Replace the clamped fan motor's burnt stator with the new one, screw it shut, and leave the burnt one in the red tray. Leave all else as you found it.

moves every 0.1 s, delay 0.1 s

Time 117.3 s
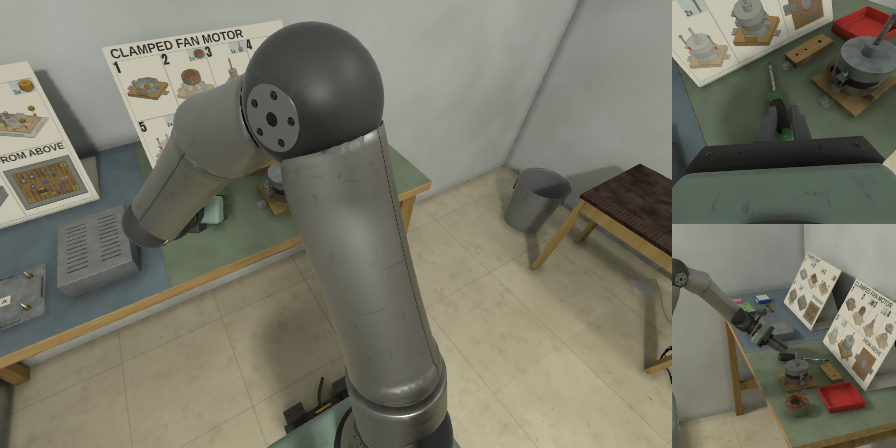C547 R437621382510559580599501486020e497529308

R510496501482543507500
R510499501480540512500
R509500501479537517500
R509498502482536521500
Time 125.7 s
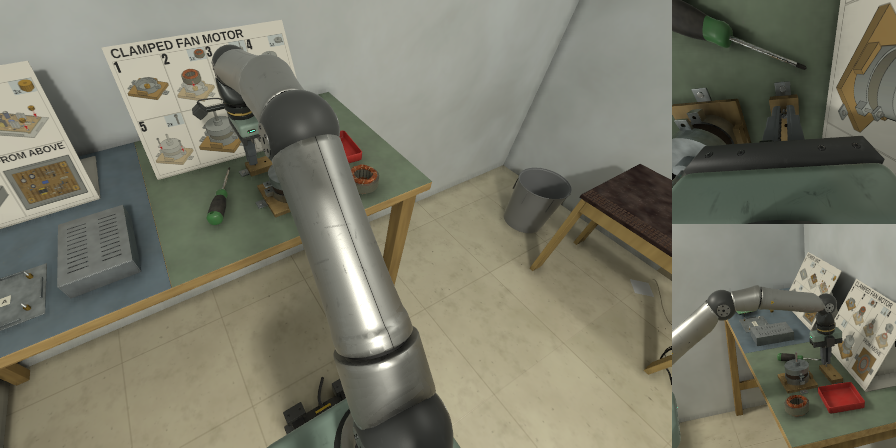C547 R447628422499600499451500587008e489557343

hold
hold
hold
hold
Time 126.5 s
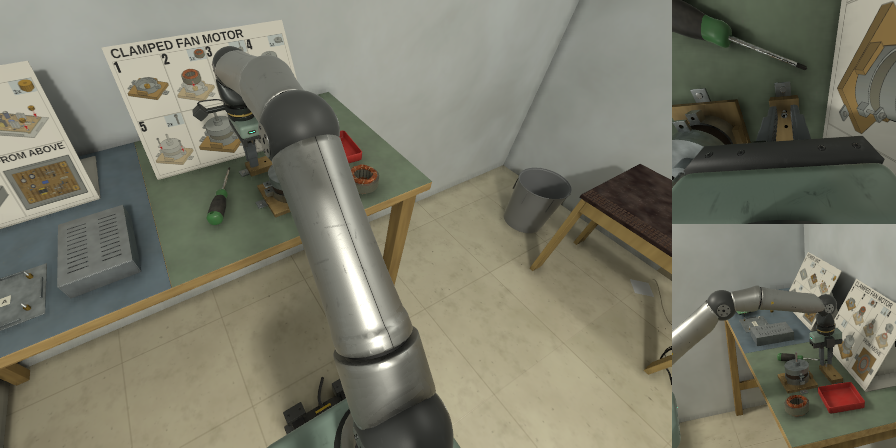C547 R447629422499600499451500587019e489557343

R526473489501504501500
R541479483500506500500
R549480479500507499500
R549482479500507499500
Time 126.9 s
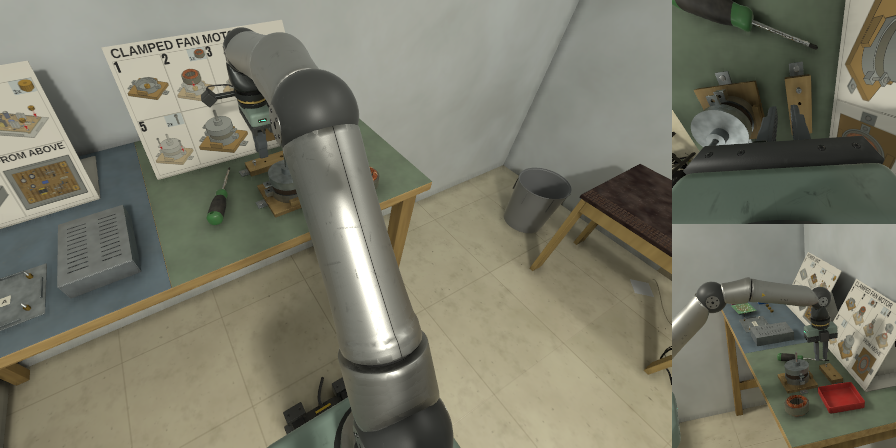C547 R458618418498600500456499590019e496547336

R548484479500506499500e526475474
R546489481500506499500
R534501486
R520511491499501500500
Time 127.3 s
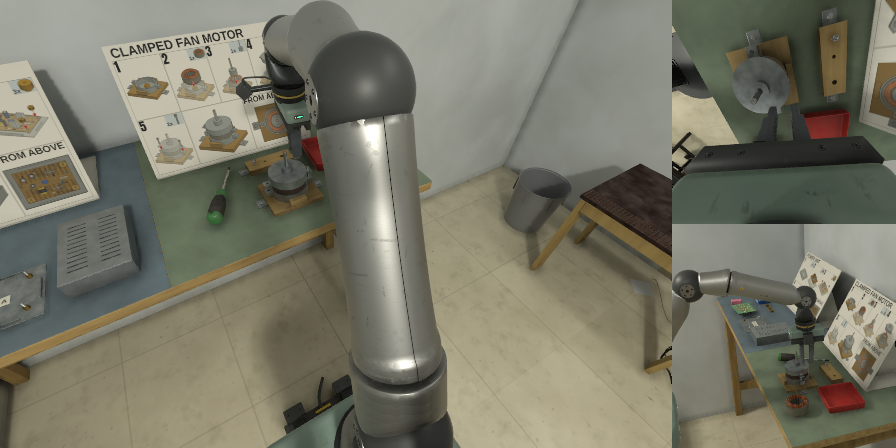C547 R480611408499600501465499594019e507535323

R509511496
R503503499
hold
hold
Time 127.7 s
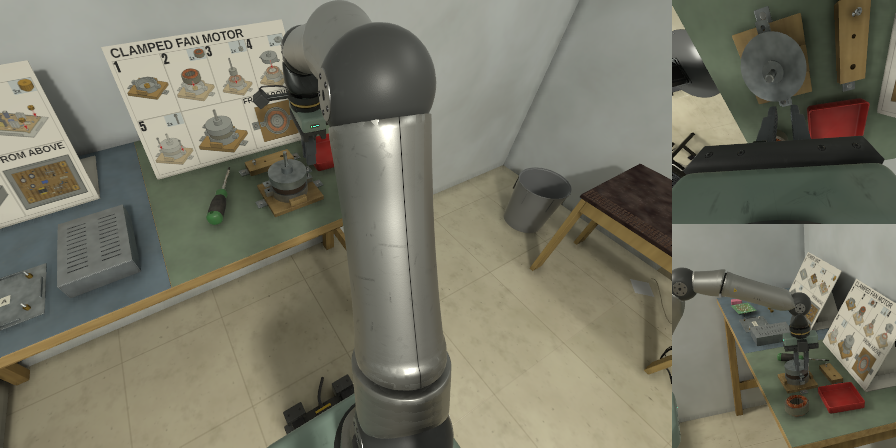C547 R485614406499600500466500594019e509533322

hold
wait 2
R500506500500501499500
R500512499
R499513500
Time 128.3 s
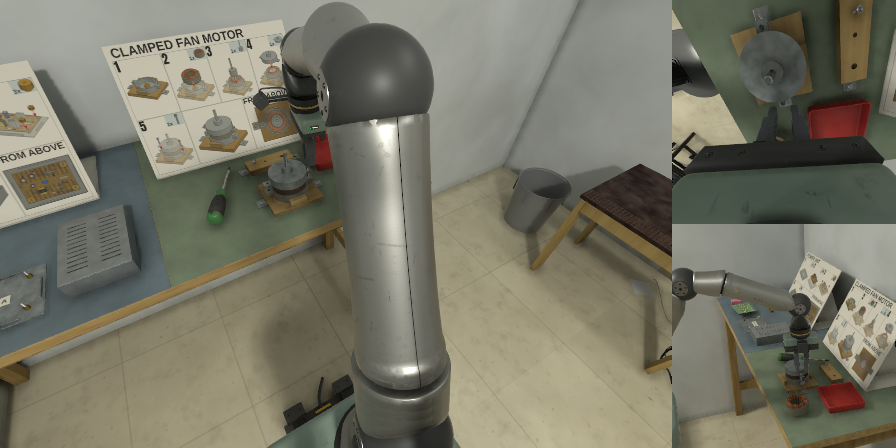C547 R485616406500600500467500594019e509533322

R500510500
R500508500
R500505500
hold
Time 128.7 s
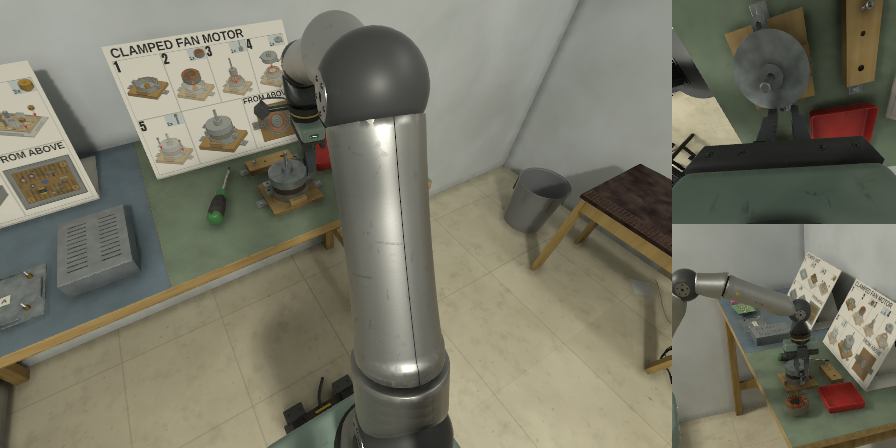C547 R485620406500600500467500594019e508534323

hold
R500499500500500500481
hold
hold
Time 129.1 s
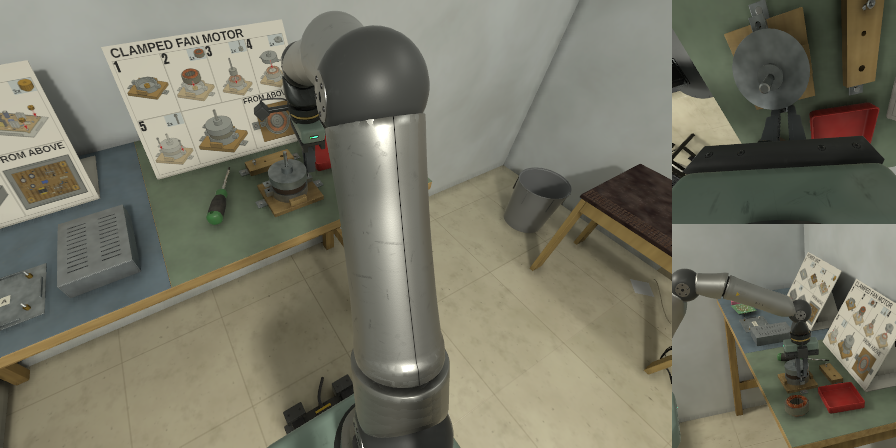C547 R485621406500600500467500594008e508534323

hold
R500500500500499500500
R500500501500493500500
R500499501500486500500
R500498501501482500500
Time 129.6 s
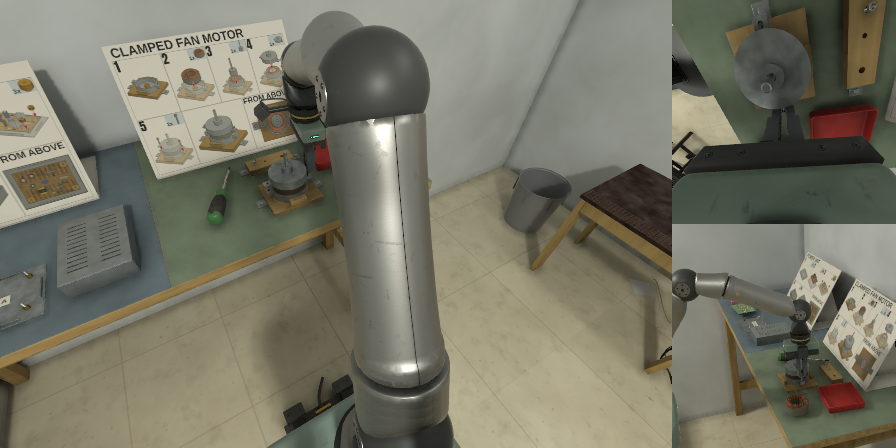C547 R485620406500600500462500593008e508534323

R500498501501482500500
R500499501500484500500
R499500501499487500500
R500499500500492500500
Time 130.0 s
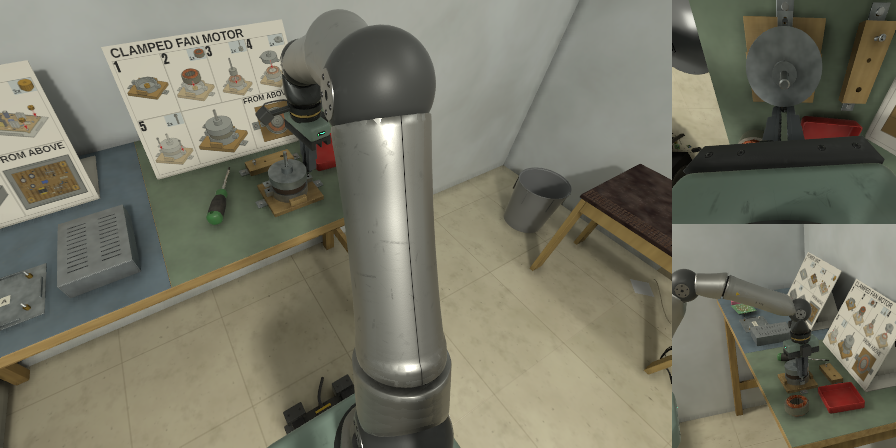C547 R485620406500600500439500579008e510534323

hold
hold
R499501500
hold
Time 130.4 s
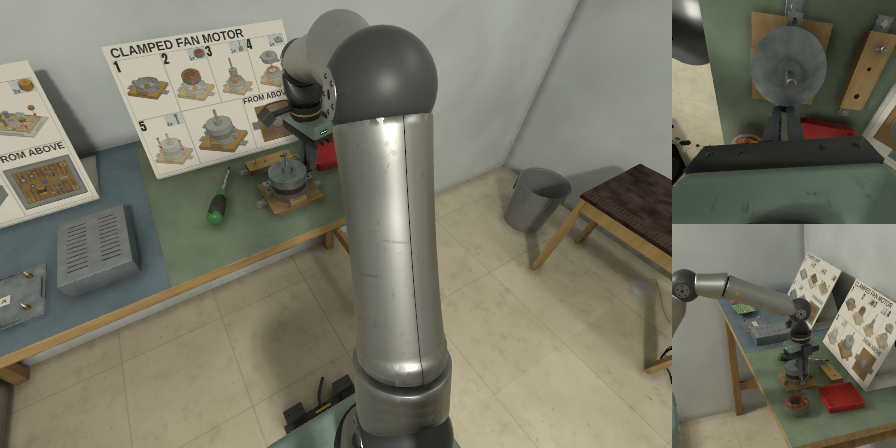C547 R485620406500600500434500575008e510534323

hold
R500486500
R498474502
R487473509
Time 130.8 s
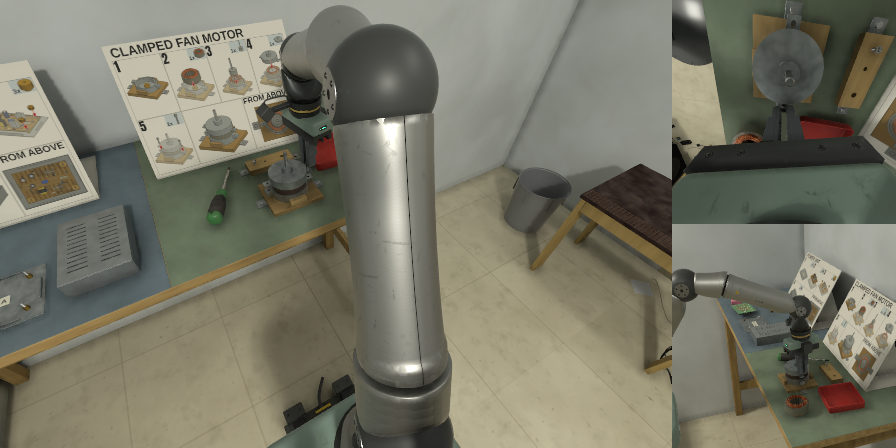C547 R485615407500600501434500575008e510534323

R475481518
R464497526
R457513531
R455521532500502500500
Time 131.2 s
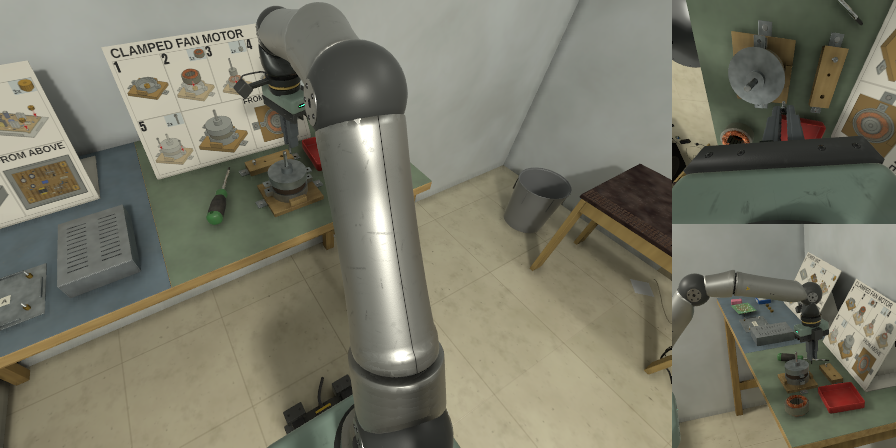C547 R472610416500600500434500575008e505539329

R460521528500505500500
R471521520500512501500
R483520512500518501500
R493512505500512500500
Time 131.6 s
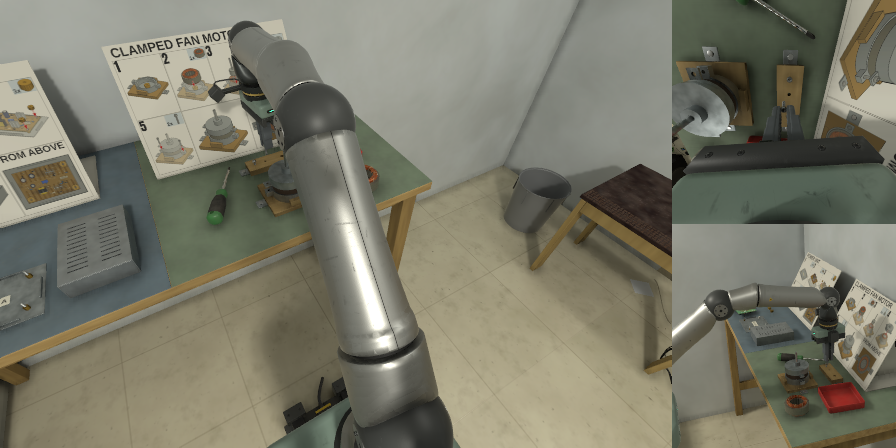C547 R457620426500600499445501583008e494555343

R498504501500504500500
hold
hold
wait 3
R500501500
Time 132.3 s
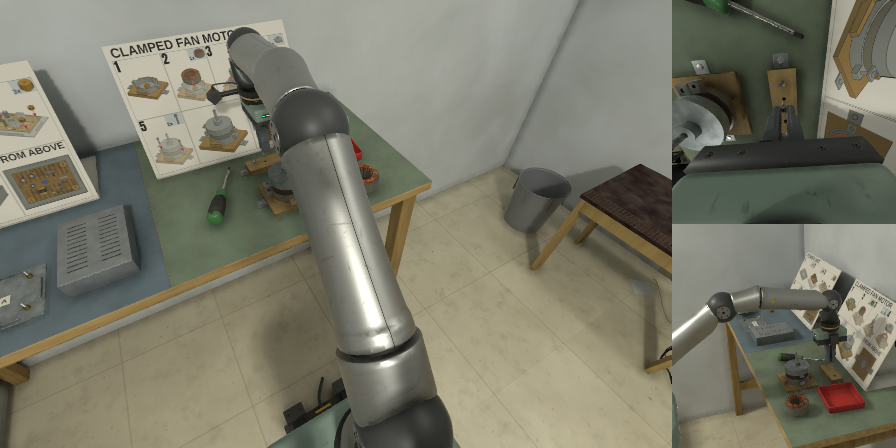C547 R456622427500600499451501587008e492557344

R500504500
R500506500
R500506501
R500505501
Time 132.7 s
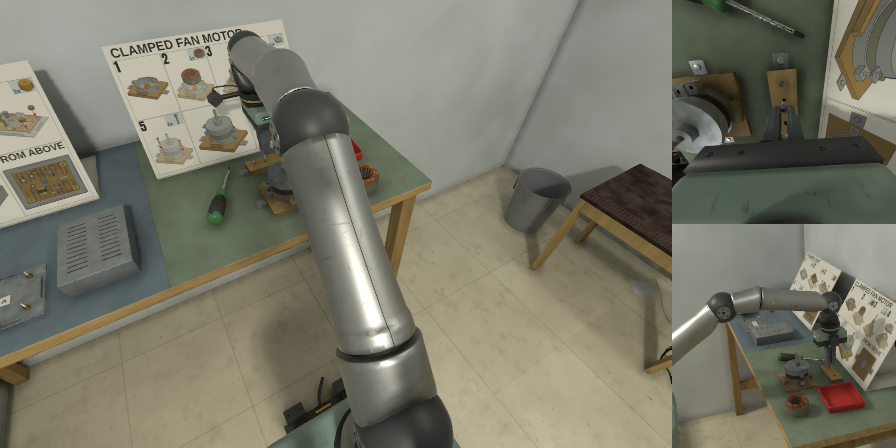C547 R456623427500600499451501587008e492558345

R500505500
R500505500
R500506500
R500506500
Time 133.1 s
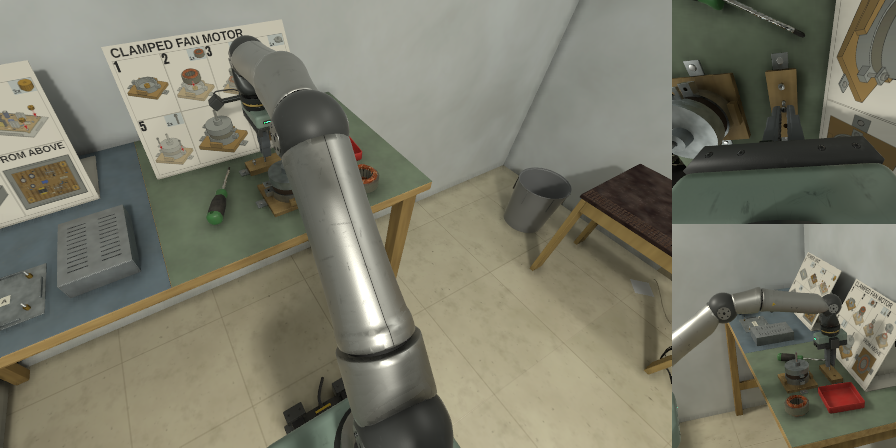C547 R456626427500600499451501587008e492558345

R500505500
R500505500
R500505500
R500503500500500500511
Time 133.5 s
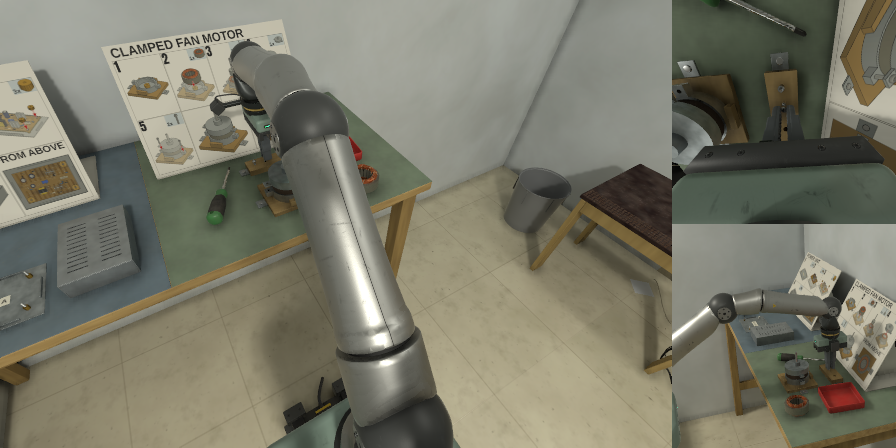C547 R456628427500600499451501587008e492558345

hold
hold
hold
hold
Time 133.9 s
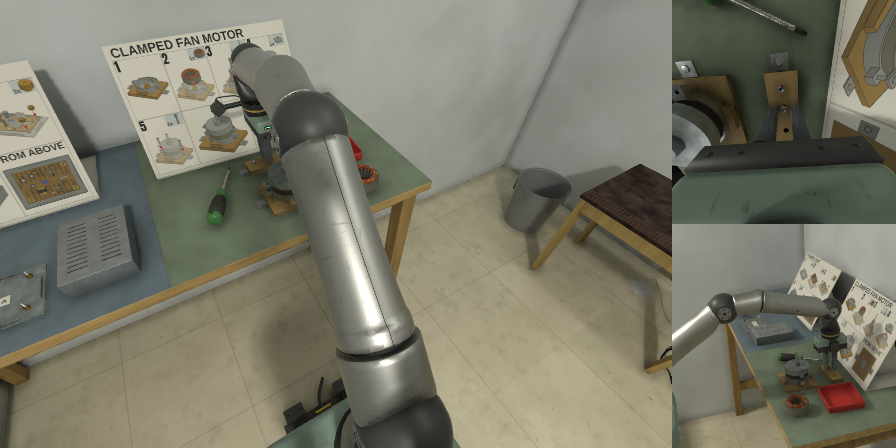C547 R456629427500600499451501587019e492558345

hold
R501484498500502501500
R504468494499505505511
R511460483496514513500
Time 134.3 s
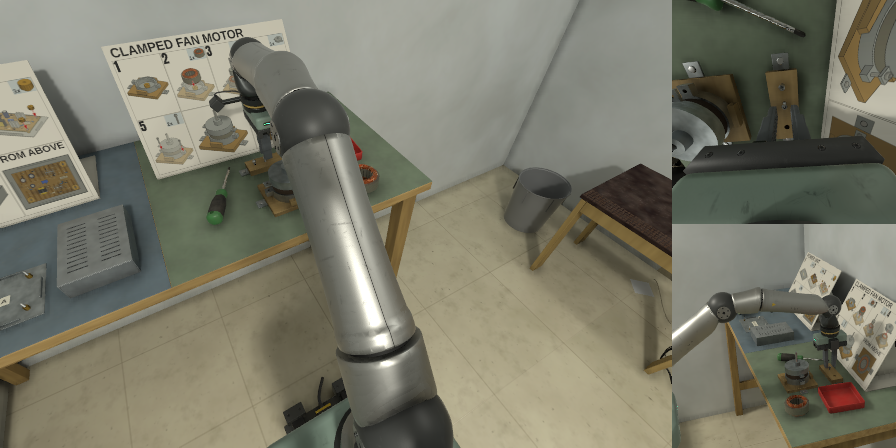C547 R456624426498600499453500588024e492557344

R518459473492523521500e542460475
R521457468493527526500
R522459468495529528500
R523468466498530530500
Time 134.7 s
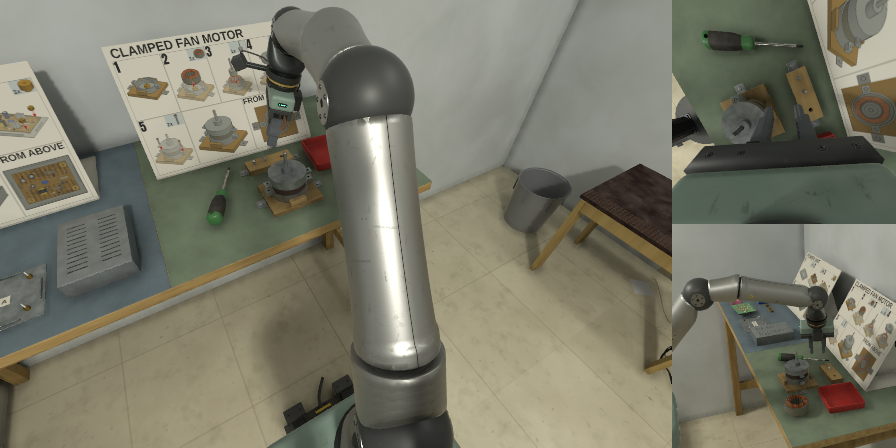C547 R464606414465594497487498599030e508541333

R525480467501531531500
R524489468505530530500
R523497472508529528500
R513509483507521519500
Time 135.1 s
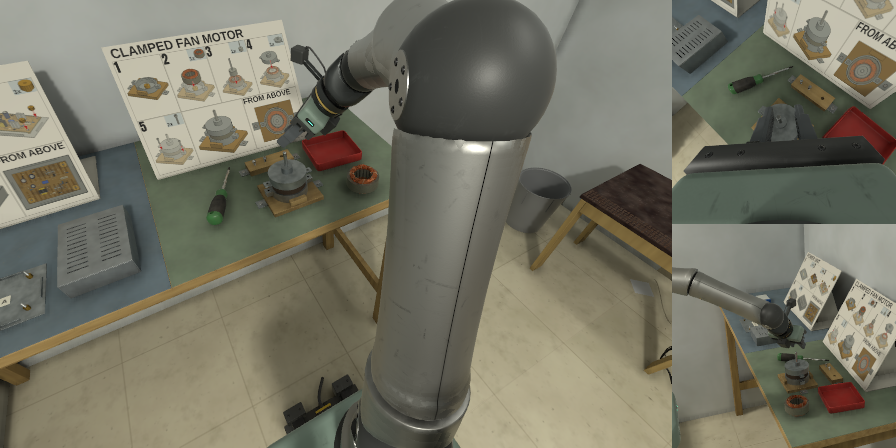C547 R474598400431568525533498594030e522525305

R501519495503511509500
R495517501501504504500
hold
hold
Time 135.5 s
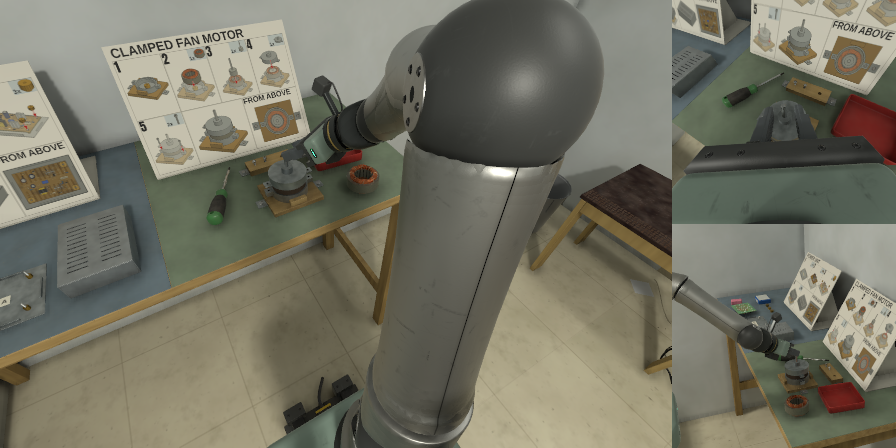C547 R476604398428556540548499588030e523522297

hold
hold
R494508503499500500500
R488515506
R487517507
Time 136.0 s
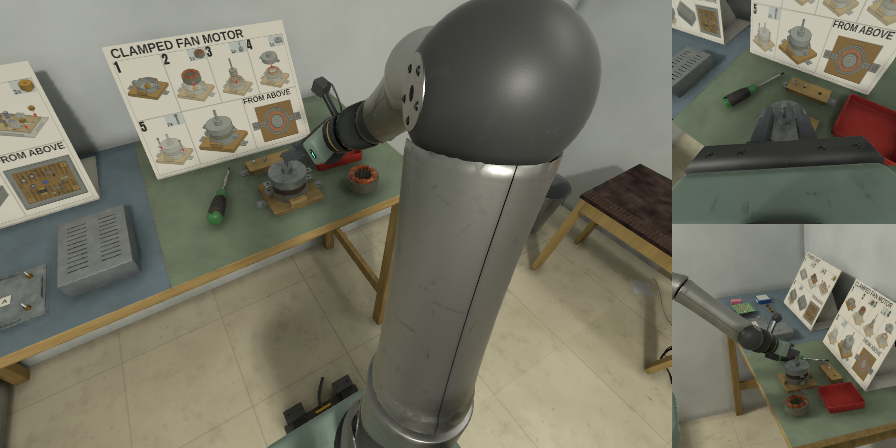C547 R475605398428556540548500588030e523523299

R489513506
R494508503
hold
hold
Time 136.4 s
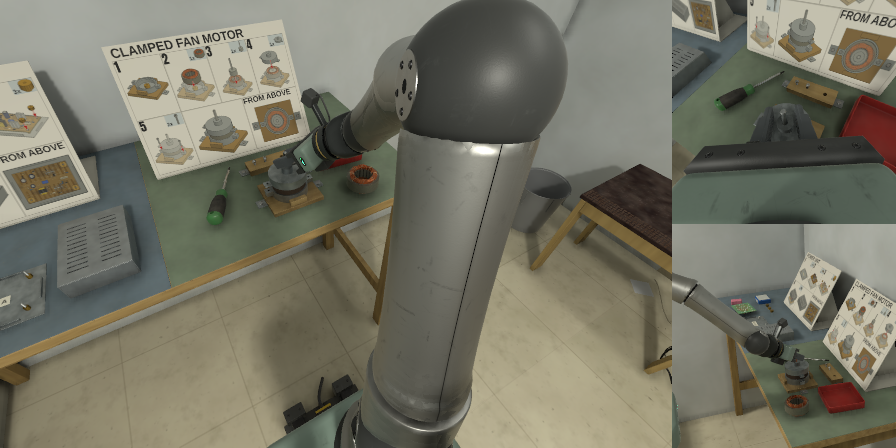C547 R470611401428556540548500588030e523524304

R499500500500500500470
hold
R500500500
hold
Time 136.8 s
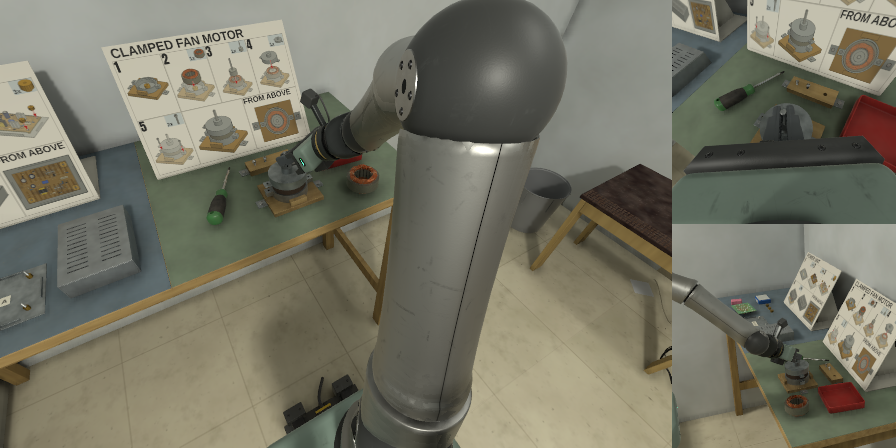C547 R470611401428556540548500588007e523524305

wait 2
R500489500
R500479500
R500473500
R500473501500500501500
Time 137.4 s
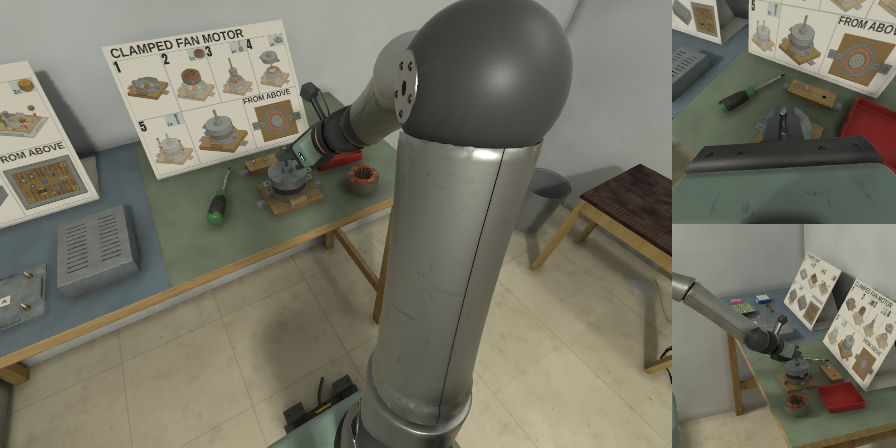C547 R470606400428557540548500588007e523524302

R499474504
R498477512
R494487527500496500500
R489497540500490500500
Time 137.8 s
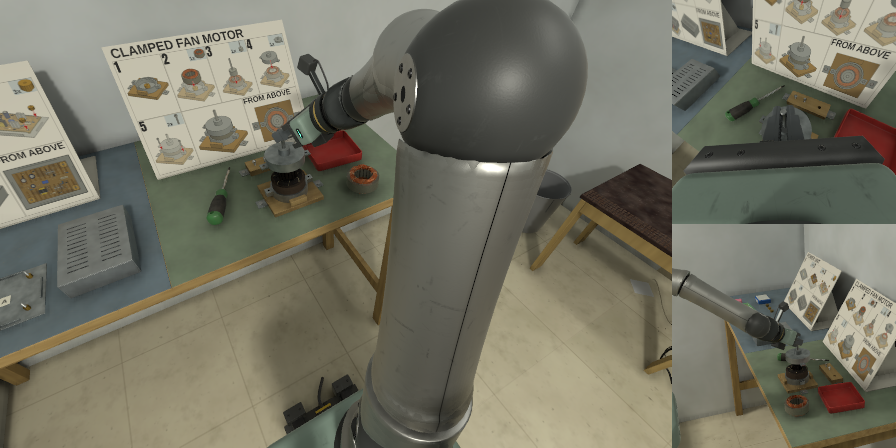C547 R469595403427556539548500588007e522523299

R487509546501481501500
R487516543501475501500
R490521539500476501500
R491519530501481501500
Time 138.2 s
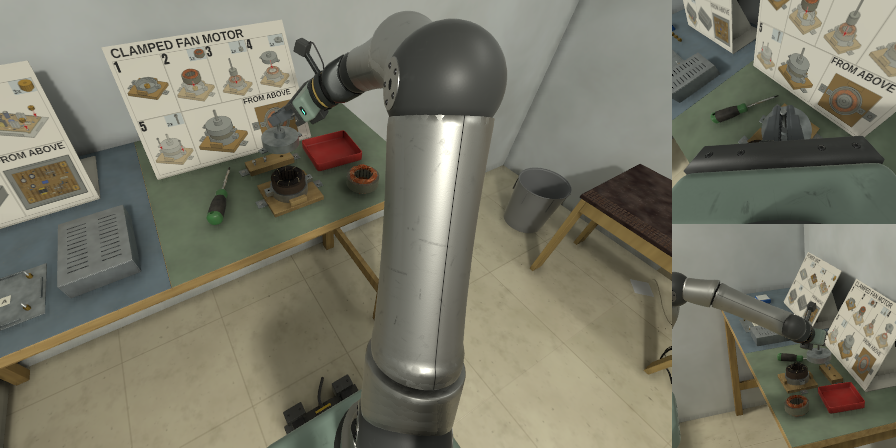C547 R464599421420557518523501597007e524535326

R494518521501490501500
R497516513
R499508505501500500500
R500501501
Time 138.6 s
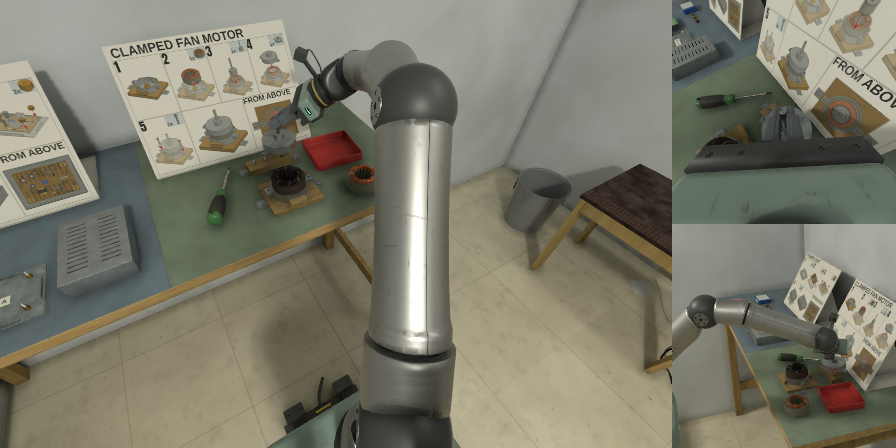C547 R461608431417556503505501600007e523550343

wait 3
R500499500
hold
hold
R500501500500500501500
R501504500
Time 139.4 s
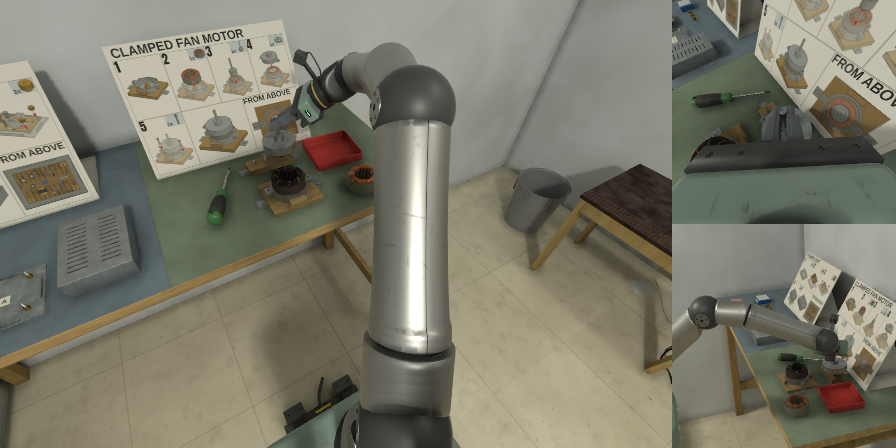C547 R461608432417556504505500600007e523550344

R501507500
R500507499
R500508500
R501508500
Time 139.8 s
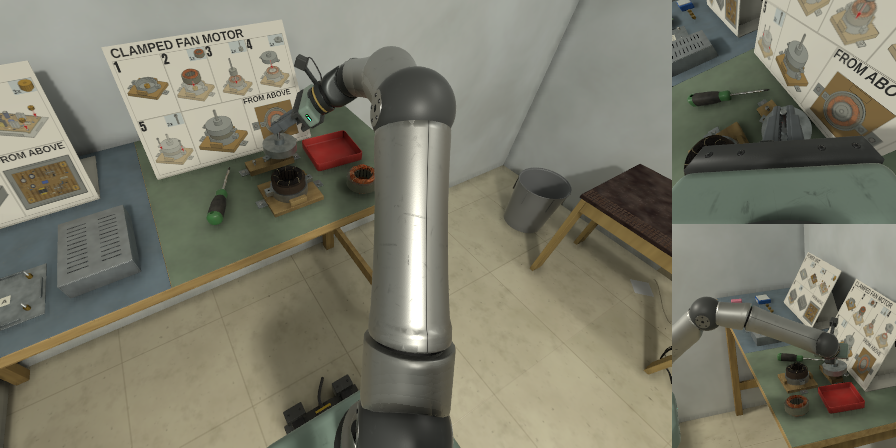C547 R461611432417556504505500600007e524551344

hold
hold
R500499500
hold
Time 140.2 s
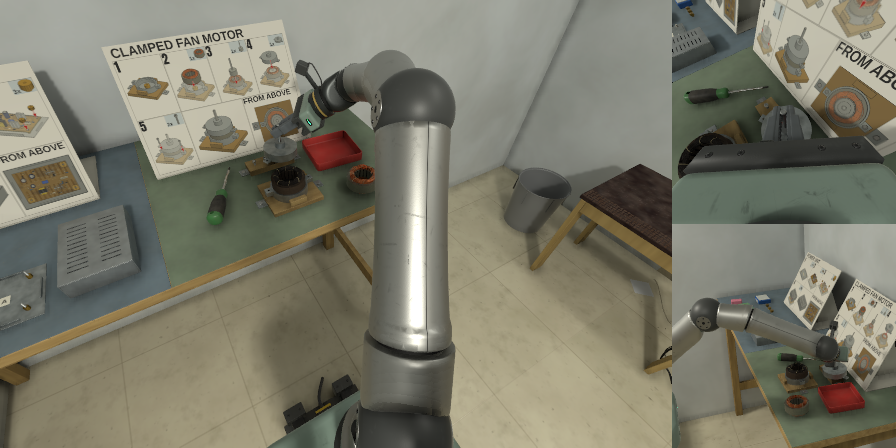C547 R461614432417556504505500600007e524552345

hold
R500500500500500500521
hold
hold
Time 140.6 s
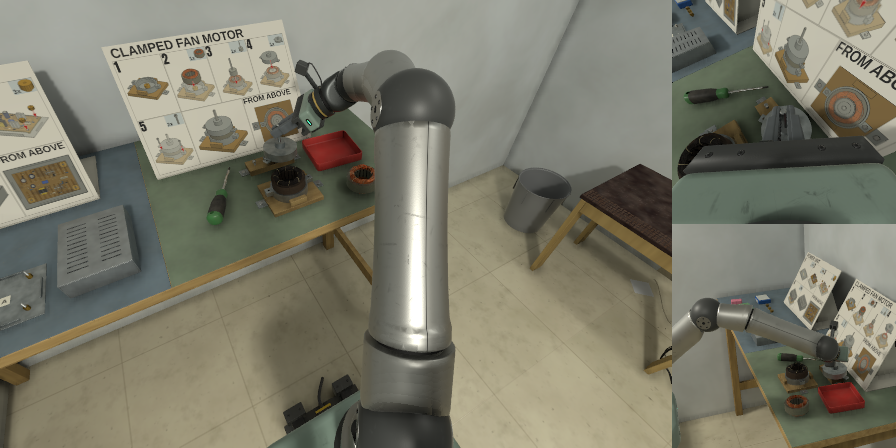C547 R461614432417556504505500600022e524552345

hold
hold
hold
R509489499
R518480495500501500540
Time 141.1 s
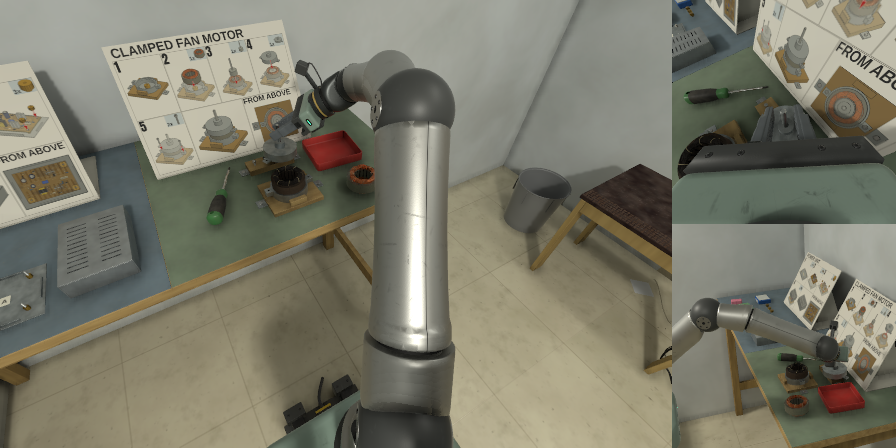C547 R462613432417556503504500600028e524552345

R521483481500506500540
R518492465500511500540
R516497454500514500530
R515501450500515500500
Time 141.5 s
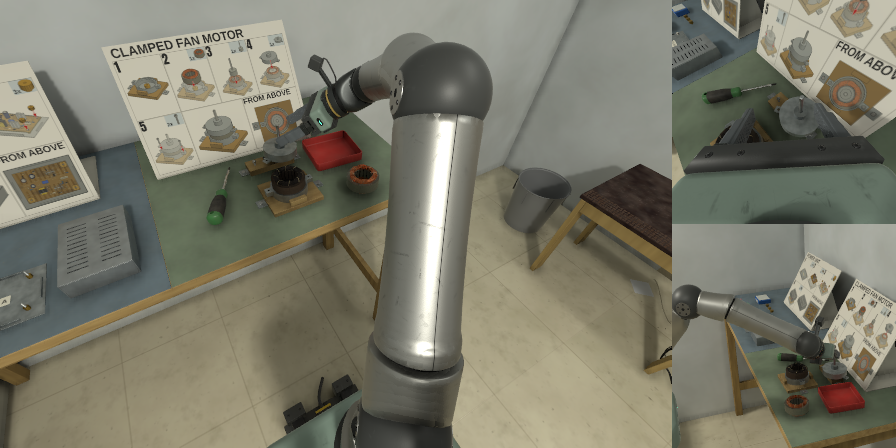C547 R470607421418555514517500599098e527541333

R514503449500515499500
R512506452499514499500
R503512470499510500500
R495517489499504500500
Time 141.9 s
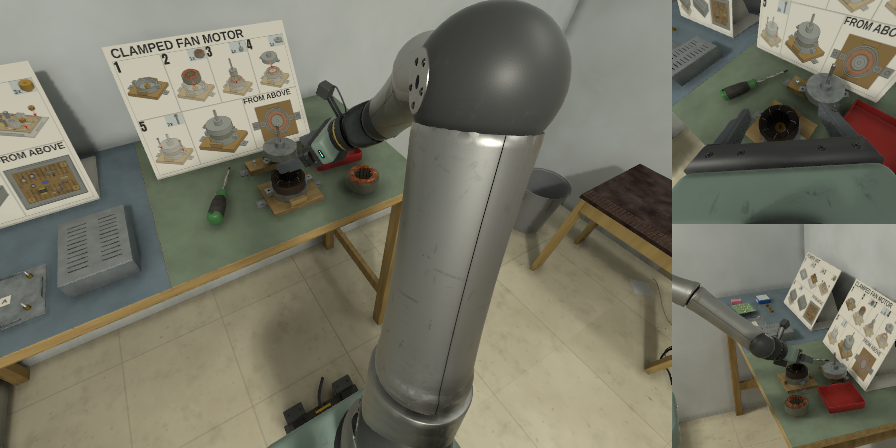C547 R476609400423555532538500592098e526526309

R495512498
R498504499
R499500500500500500500
hold
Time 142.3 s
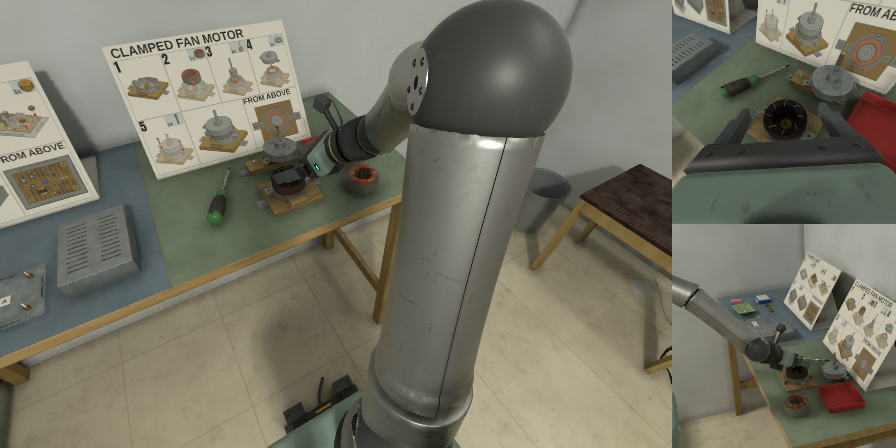C547 R474613399424556533540500592098e526526307

R500500500
hold
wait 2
R495511502500500499500
R491522504
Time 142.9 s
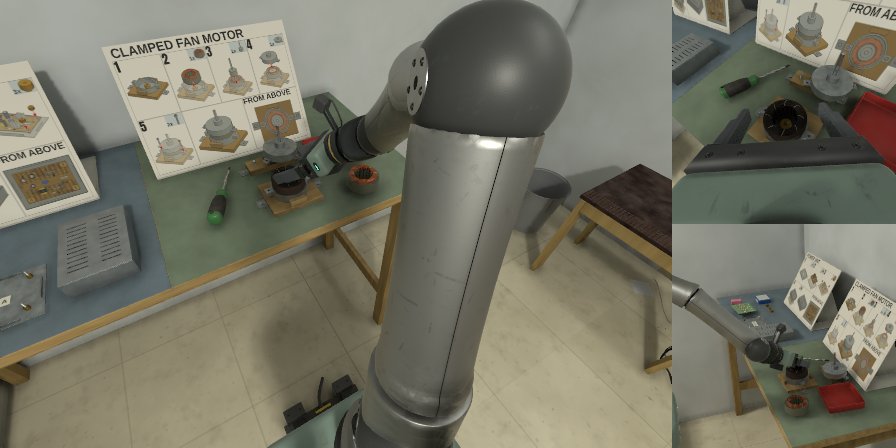C547 R474613399424556533540500592098e526526307

R492524504
R497519502
R499510501
R499503500
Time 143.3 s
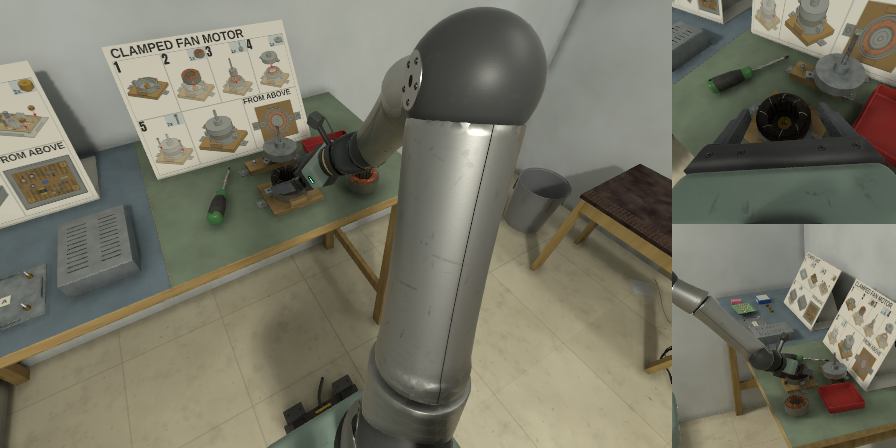C547 R471623400424556533540500592098e526529314

hold
R500500500500500500460
R501500500500500500460
R500500500500500500460
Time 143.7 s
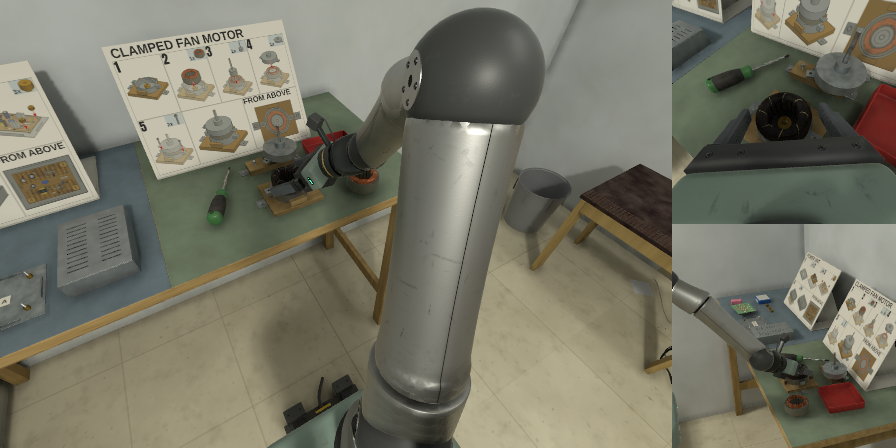C547 R471623400424556533540500592084e526529315

R500500500500501500460
R500500500500501500490
R500500500500500500490
R500500500500500500490
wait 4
R500489501
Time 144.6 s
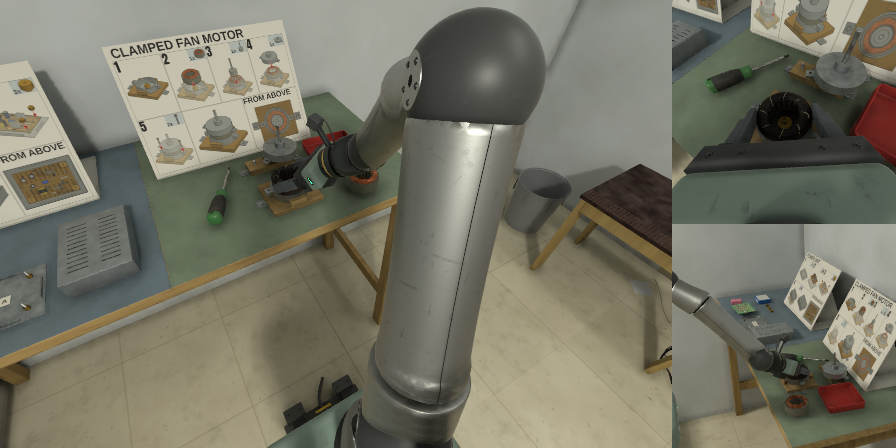C547 R471623400424556534541500591077e526529314

R502479503
R509476514
R517481527500501500500
R523490538500502500500
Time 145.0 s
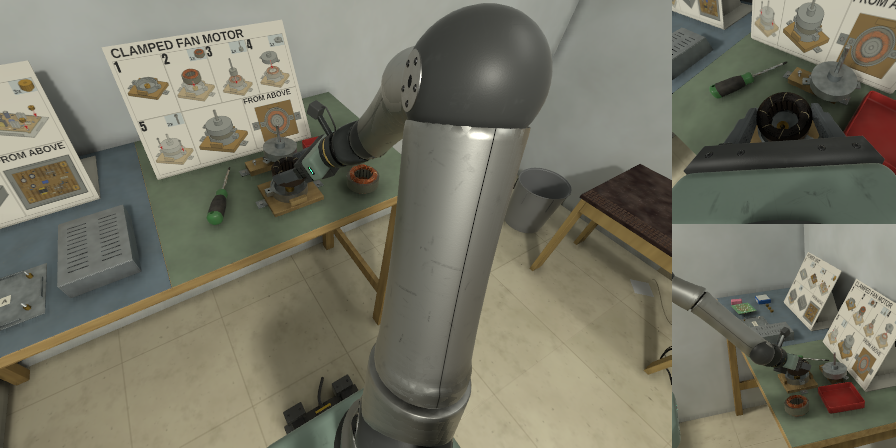C547 R473616403425557534541500591077e526528312

R526497542500504501500e513514525
R528501544500506501500
R527501544501506500500
R526503543501505500500
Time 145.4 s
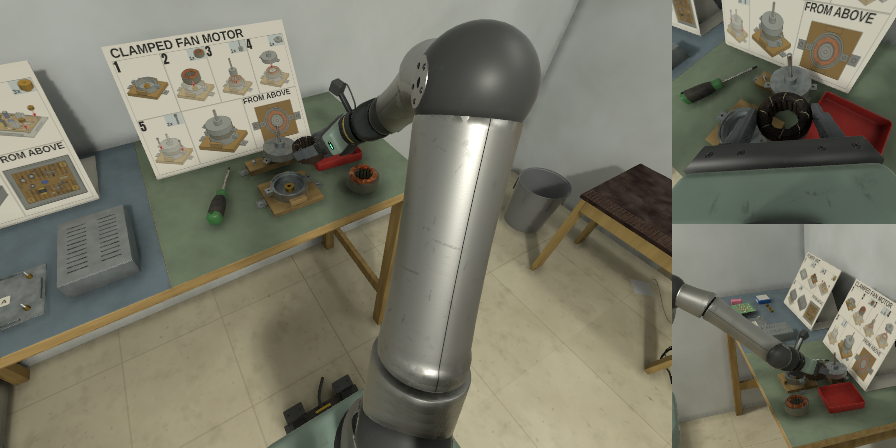C547 R484615421427557537546501589077e530533322

R525505541501504500500
R519507531501503500500
R511507519
R506504508
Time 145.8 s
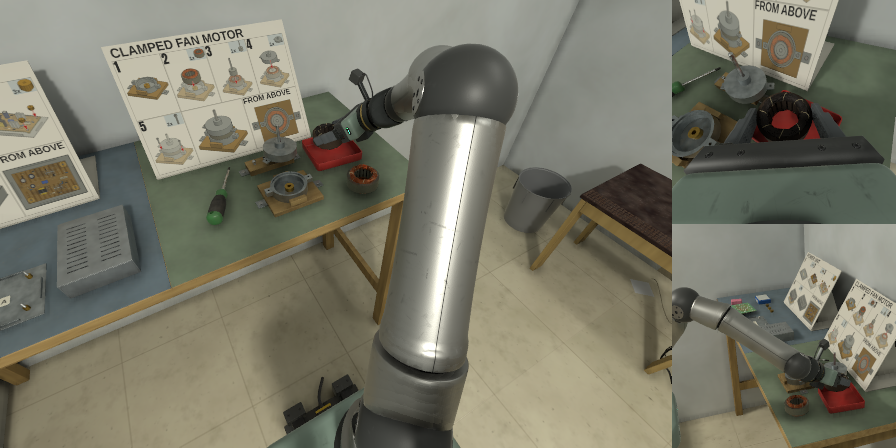C547 R494618438429557542551500586077e533542333

hold
hold
hold
R500498500500500501500
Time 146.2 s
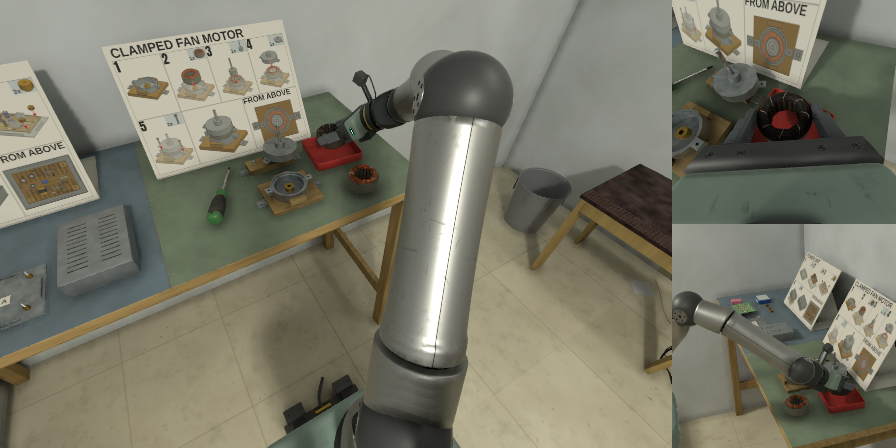C547 R495619440429557542551500586077e534543335

hold
R500500500
R501508501
R502516503501500501500
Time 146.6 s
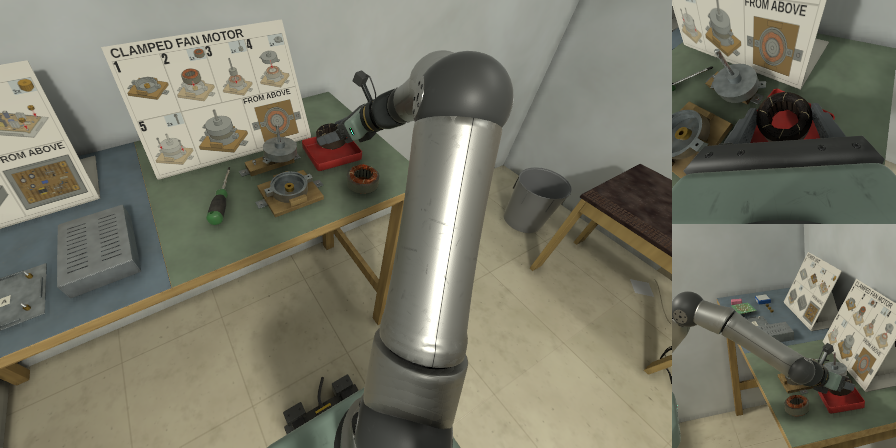C547 R495620441429557542551500586077e534544336

R502517503
R500514501500500500512
R499507499
R500502499
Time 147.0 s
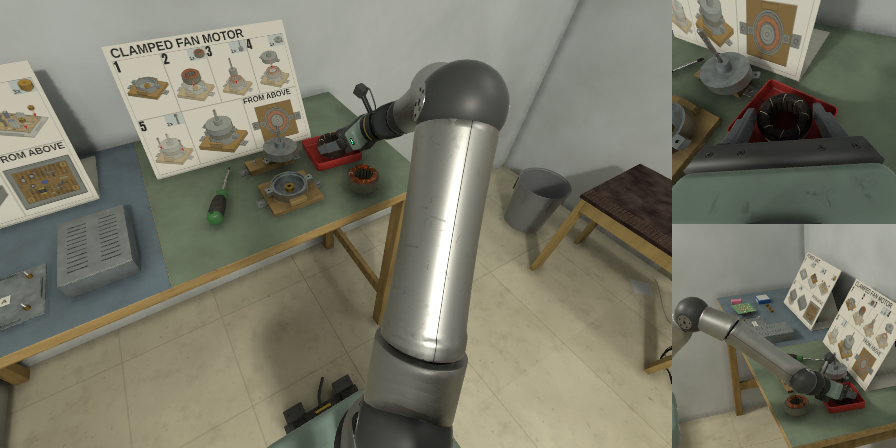C547 R495626442429556542551500586089e535547339

hold
R500501500
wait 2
R503485498
R507471492500501500509
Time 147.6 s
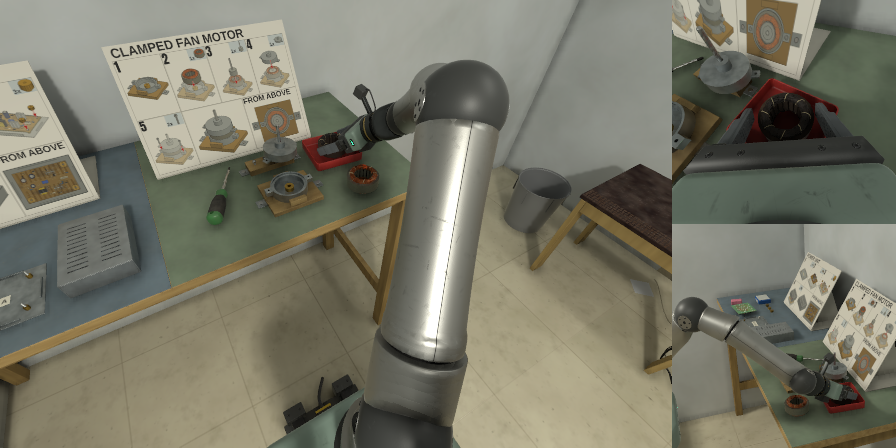C547 R496627441429556542551500586089e535547339

R517475476500503500500
R526486461499506500500
R531491453499507499500
R531494450499507499500
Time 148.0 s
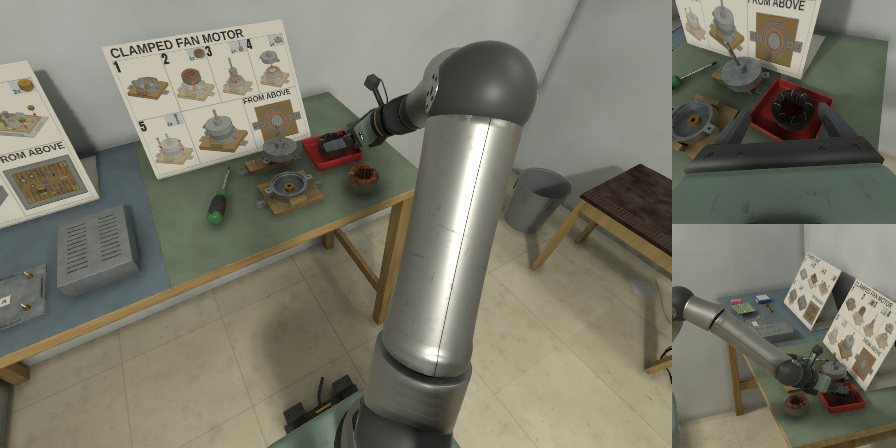C547 R503617431431556546556500583098e536537327

R531496450499507499500
R528497453499506499500
R517506469499504500500
R505514487500503500500
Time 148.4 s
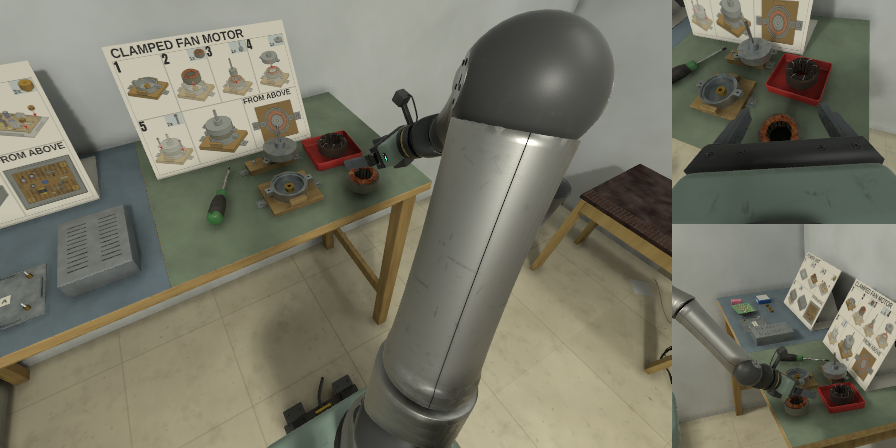C547 R516615410437558553564500577098e535527309

R499511498
hold
R500501500
hold
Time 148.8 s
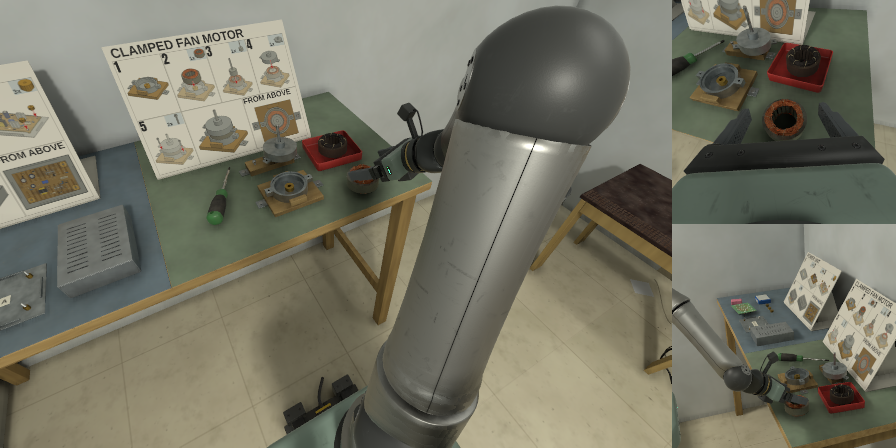C547 R517619407439558554566500575098e535527308

hold
hold
R496511503499500500500
R492522505
R493524505
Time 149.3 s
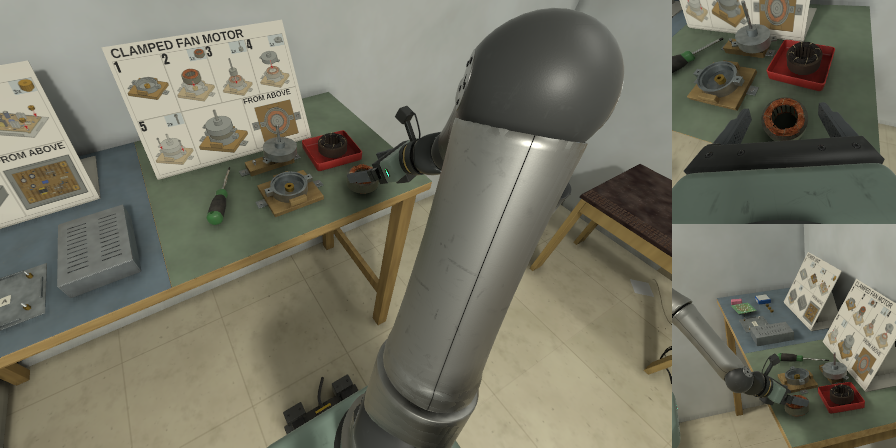C547 R516622407439558554566501575098e535527309

R497519502
R499511501
hold
hold
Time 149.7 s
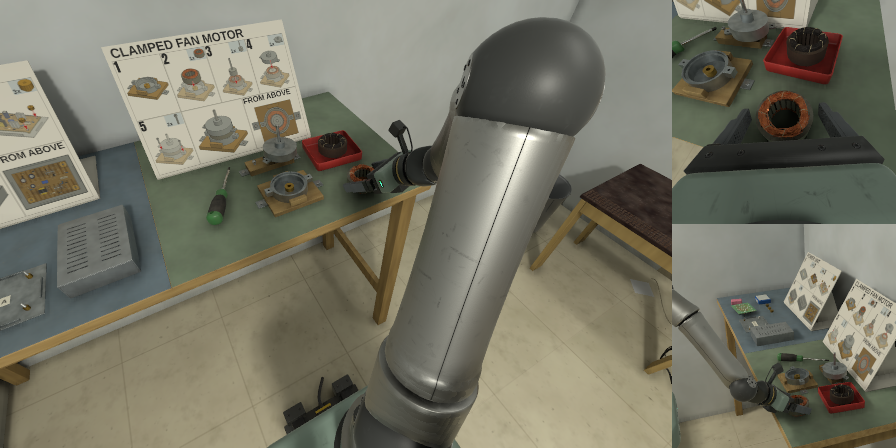C547 R515629408439558554566501575098e537530315

R500500500500499500460
R500500500500499500460
R501500500500500500460
R500500500500500500490
